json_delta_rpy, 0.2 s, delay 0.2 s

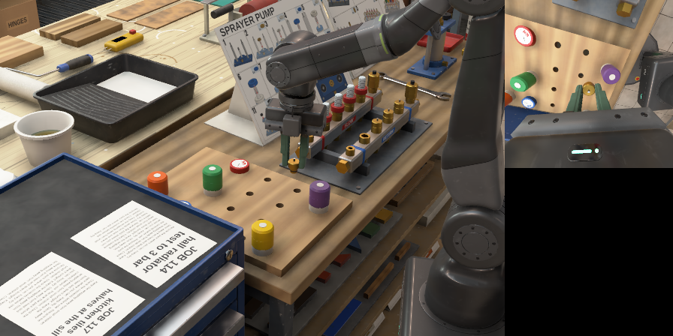R 413 -137 128, 0 1 -100, -100 5 0, 23. Base. Camera 230 1045 846, 19 -83 -53, -97 -22 0

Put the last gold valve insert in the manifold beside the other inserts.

{"arm": {"position": {"x": -23.4, "y": -41.6, "z": 4.4}, "rotation": {"roll": 0.0, "pitch": -0.2, "yaw": -4.0}, "grip": 0.12}}
